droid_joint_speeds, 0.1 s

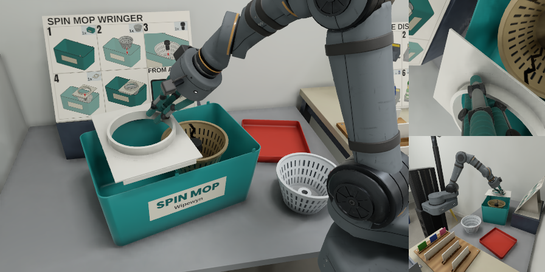R joints -64 34 17 112 44 26 -16, 506 464 248, 34 54 -77, 5 -83 -56, 14. Torso joints 672. Camera -190 466 691, 79 -14 -59, -16 -99 2

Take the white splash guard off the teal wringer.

[-0.29, -0.14, 0.26, -0.32, -0.40, -0.24, 0.84, 0.94, 0.000]
